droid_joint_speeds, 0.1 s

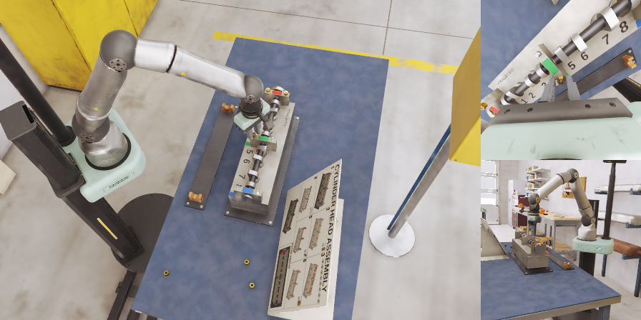R joints 38 26 4 99 -3 55 -129, 465 -296 182, 0 0 -100, -99 -12 0, 21. Torso joints 575. Base. Camera 64 -971 1347, 23 46 -86, 83 -55 -7

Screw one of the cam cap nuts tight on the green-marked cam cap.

[0.16, 0.00, 0.21, 0.03, -0.14, -0.03, -0.95, 1.00, 0.000, 0.000, 0.000, 0.00]
